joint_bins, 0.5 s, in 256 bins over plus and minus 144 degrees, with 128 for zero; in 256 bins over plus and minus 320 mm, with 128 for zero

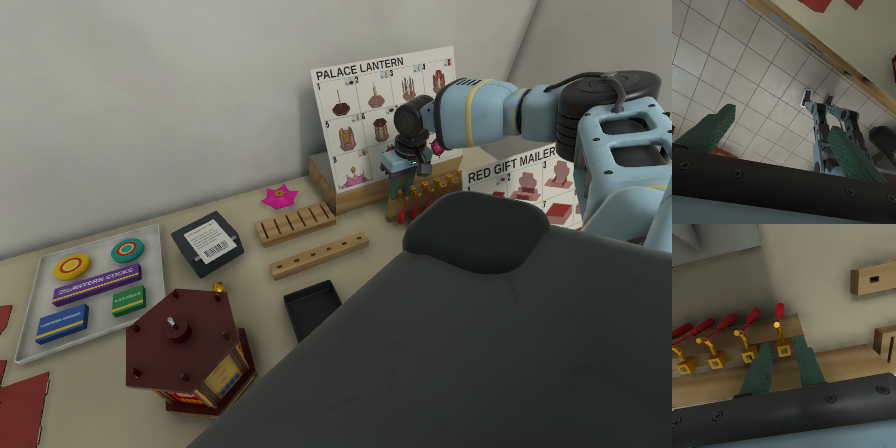R joints 106 76 -110 77 94 -67 -161, 438 -601 881, 3 -1 -100, 33 95 -1, 27. L joints 130 90 -82 132 -69 112 -134, 279 403 1147, 1 0 -100, 0 -100 0, 110. Torso joints 473. Base. Head -45 46. Camera 125 -57 1393, 49 -49 -72, -71 -71 0

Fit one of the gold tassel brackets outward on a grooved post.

128 128 128 128 128 128 128 40 128 128 128 128 128 128 128 255 128 128 128 128 128 128
